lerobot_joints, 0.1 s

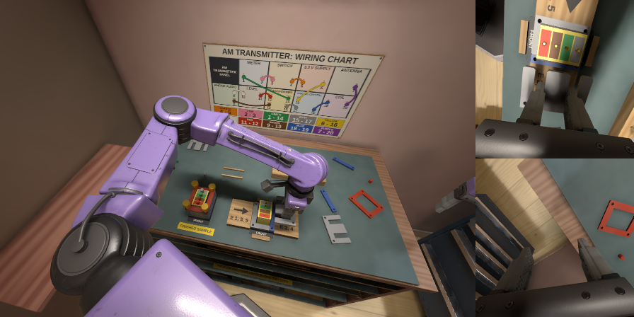R joints 103 26 56 41 -31 -97 39, 671 -320 162, 0 0 -100, 0 100 0, 69. L joints 98 33 73 109 -58 -95 38, 436 84 105, -2 5 -100, 91 42 0, 31. Torso joints 763. Base. Head 36 48. Camera 114 45 663, 54 39 -74, 58 -81 0
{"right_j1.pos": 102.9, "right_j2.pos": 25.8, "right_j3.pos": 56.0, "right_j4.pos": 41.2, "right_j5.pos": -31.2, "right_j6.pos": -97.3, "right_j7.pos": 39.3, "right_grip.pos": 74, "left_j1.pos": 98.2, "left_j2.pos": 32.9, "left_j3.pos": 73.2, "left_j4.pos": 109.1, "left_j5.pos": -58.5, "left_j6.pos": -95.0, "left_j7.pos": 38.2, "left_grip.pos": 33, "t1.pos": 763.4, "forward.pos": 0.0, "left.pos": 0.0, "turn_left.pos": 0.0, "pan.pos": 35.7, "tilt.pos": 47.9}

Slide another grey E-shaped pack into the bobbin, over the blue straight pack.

{"right_j1.pos": 102.8, "right_j2.pos": 26.0, "right_j3.pos": 55.9, "right_j4.pos": 41.7, "right_j5.pos": -31.4, "right_j6.pos": -96.9, "right_j7.pos": 39.3, "right_grip.pos": 74, "left_j1.pos": 93.0, "left_j2.pos": 31.8, "left_j3.pos": 71.8, "left_j4.pos": 108.0, "left_j5.pos": -65.4, "left_j6.pos": -91.2, "left_j7.pos": 37.5, "left_grip.pos": 0, "t1.pos": 765.9, "forward.pos": 0.0, "left.pos": 0.0, "turn_left.pos": 0.0, "pan.pos": 35.7, "tilt.pos": 47.9}
